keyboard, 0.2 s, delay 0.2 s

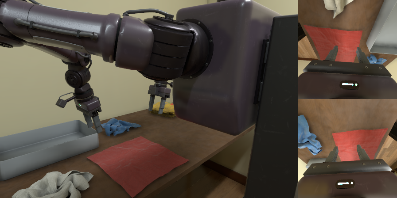R 39 296 940, -18 97 -17, 69 0 -73, 60. L -207 296 707, 18 97 17, -69 0 73, 60. Base. Camera 1271, 0 25 97, 100 -2 0

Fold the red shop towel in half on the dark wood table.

R> a9 f11 w1 i1 x4 L> a3 f11 w6 k1 j1 x4
